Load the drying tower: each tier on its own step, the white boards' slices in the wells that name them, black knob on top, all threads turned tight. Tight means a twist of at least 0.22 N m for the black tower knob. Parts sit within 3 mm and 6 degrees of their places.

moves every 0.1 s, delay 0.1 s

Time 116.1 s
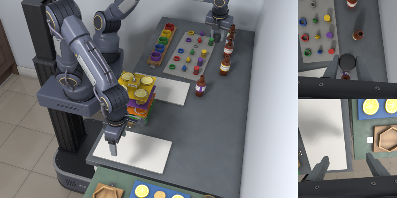C544 R476725417500600500471500404080e434624471 L580697551513597521585500448035e501641570

R500507491 L455489471500493500500
R500502498 L454491470500493501500
L454492470500493501500
L454494470500493500500
L455496470500493500500
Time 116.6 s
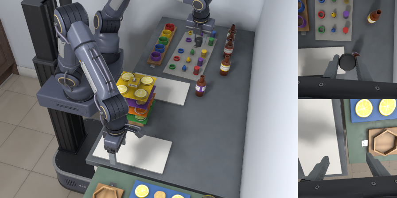C544 R476728413500600500471500404080e440627468 L556692535510597523591500459035e486633565

L455497470499493501500
L454498470499494501500
L454499471500494500500
L454500470500494500500
L454501469500494501500
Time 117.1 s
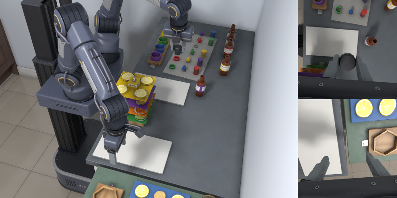C544 R476728413500600500471500404080e440626468 L531691518508597524596500471035e473630560

L454502469500494501500
L455503470500494500500
L454504470500495500500
L455504471499495500500
L455504471499495500500
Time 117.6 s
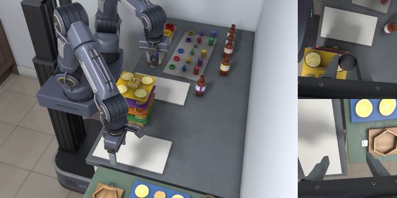C544 R476728413500600500471500404080e440626469 L507693501505597525598500481035e462631553

L457505472500496500500
L465506477500497501500
L475505484500498501500
L487502493
hold
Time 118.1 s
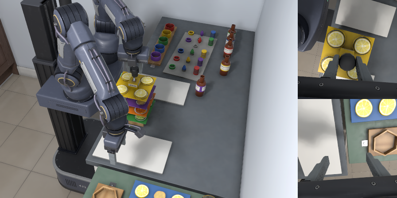C544 R476728413500600500471500404080e440626469 L488696488503597525599500488035e454635545

hold
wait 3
L500500502
hold
L500499502
hold
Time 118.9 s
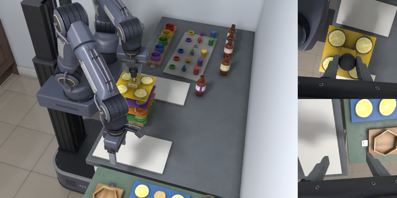C544 R476728413500600500471500404080e440626469 L488696488503597525599500487035e454635545

hold
L499504501499500500490
L499509501499500499490
L499509501500500499490
L499508501
L499507501
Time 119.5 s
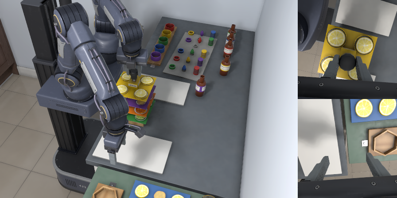C544 R476728413500600500471500404080e440626469 L488699488504597524599500487034e453635545

L499507501
L500504501499504500500
L500502501499509500500
L500502501499514500500
L500502501499517500500
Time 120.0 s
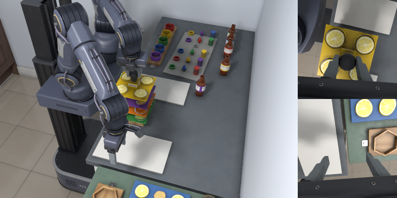C544 R476728413500600500471500404080e440626469 L488701488505597524598500481034e453635545

L500502501500519500500
L500502500500519500500
L500502501499515500500
L500502501499511500500
L500502501500506500500
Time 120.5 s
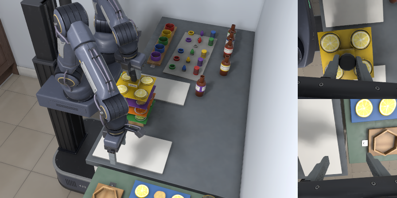C544 R476728413500600500471500404080e440627468 L488701488512597521588500452034e453633548

hold
hold
L499502501500500500511
hold
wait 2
L500501501
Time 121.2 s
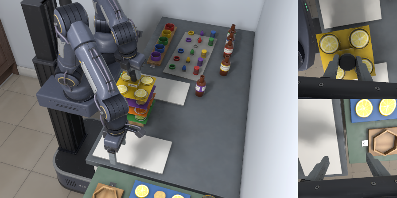C544 R476728413500600500471500404080e440627468 L488701488513597521585500447041e453633548

hold
L499499502498502501500
L499499501496506502500
L499499501495509503500
L499498501493512505500
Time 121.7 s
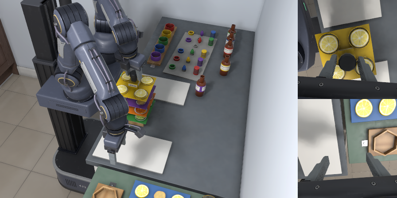C544 R476728413500600500471500404080e440626469 L488702488512598518583500444045e453632550

L499498501492515507500
L499498501492515507500
L499499500493513506500
L499499500495510505500
L499499501497512504500
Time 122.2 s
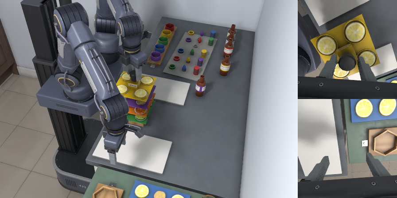C544 R476728413500600500471500404080e440626469 L488701487503600503566500425045e458628558

L499499502499518502500
L500499502500516500500
L499499501500508500500
hold
hold
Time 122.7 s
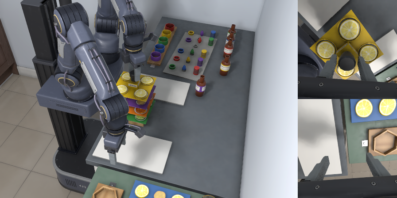C544 R476728413500600500471500404080e440626469 L488701487500600500547500412045e461627560

L499500502500499500483
hold
hold
hold
hold
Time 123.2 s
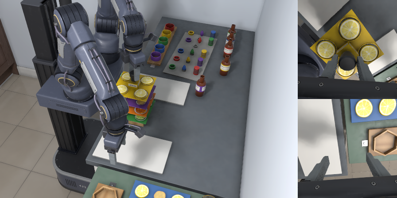C544 R476728413500600500471500404080e440626469 L488701487500600500547500412035e461627560

hold
L500499501500512500500
L500499501499533500500
L500499501499547500490
L500499501500552500500
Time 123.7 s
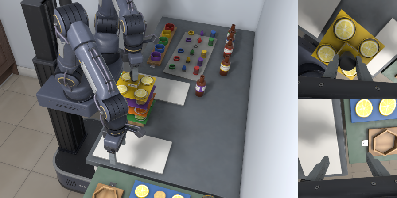C544 R476728413500600500471500404080e440626469 L488701487500600500517500401035e463627561

L500499501499552500500
L500499501499551500500
L500499501499551500500
L500499501499551500500
L500499501499552500500
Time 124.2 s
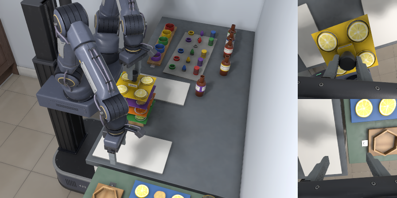C544 R476728413500600500471500404080e440627469 L488701487500600500428500430034e471628563

L499499501499553500500
L499499501499551500500
L499499501499553500500
L499499501499552500500
L499499501500553501500
